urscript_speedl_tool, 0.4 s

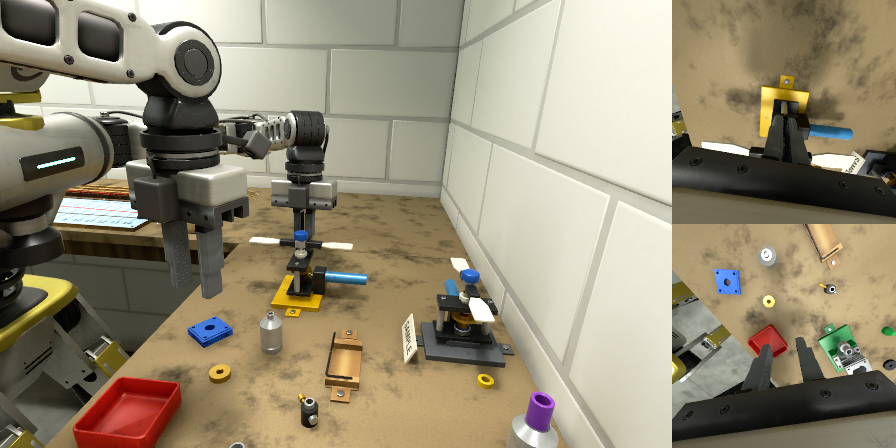R -140 190 355, 0 100 0, 89 0 -46, 32. L -51 272 657, 0 100 -8, 98 -2 -21, 5. Base. Camera 1210, 1 33 94, 100 -3 0

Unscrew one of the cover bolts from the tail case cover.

speedl(in_tool([0.000, 0.000, 0.000, 0.00, 0.00, 0.00]), a=5) # right
rq_move(181) # right
speedl(in_tool([-0.002, 0.001, -0.002, -0.02, 0.10, -2.09]), a=5) # left
rq_move(254) # left
set_base([0.000, 0.000, 0.000])
